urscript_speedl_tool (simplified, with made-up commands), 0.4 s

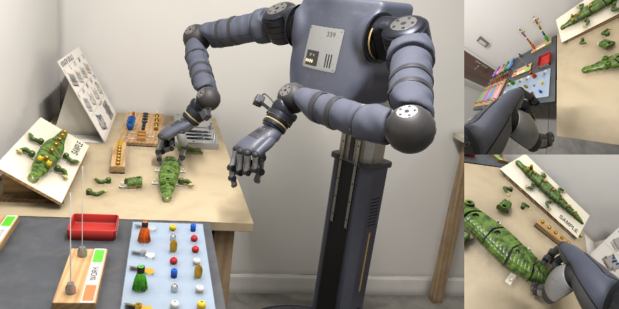R -143 510 1538, 0 100 0, -98 0 -17, 23, tips 15 21 124, 15 72 125, 6 45 62, -10 43 56, -22 42 50. L 70 424 1189, 0 100 0, 81 0 59, 34, tips 15 -13 124, 15 -80 125, 6 -43 74, -10 -41 66, -21 -39 60. Base. Camera 527, 3 29 96, 100 -9 0

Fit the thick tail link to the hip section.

right: speedl(in_tool([0.000, 0.000, 0.000, 0.00, 0.00, 0.00]), a=5)
right: rq_move(229)
right: set_thumb([-0.003, -0.075, 0.022])
right: set_index([-0.009, 0.073, 0.023])
right: set_middle([0.000, 0.000, 0.000])
right: set_ring([0.000, 0.000, 0.000])
right: set_little([0.000, 0.000, 0.000])
left: speedl(in_tool([0.000, 0.000, 0.000, 0.00, 0.00, 0.00]), a=5)
left: rq_move(165)
left: set_thumb([0.000, 0.000, 0.000])
left: set_index([0.000, 0.000, 0.000])
left: set_middle([0.000, 0.000, 0.000])
left: set_ring([0.000, 0.000, 0.000])
left: set_little([0.000, 0.000, 0.000])
set_base([0.000, 0.000, 0.000])
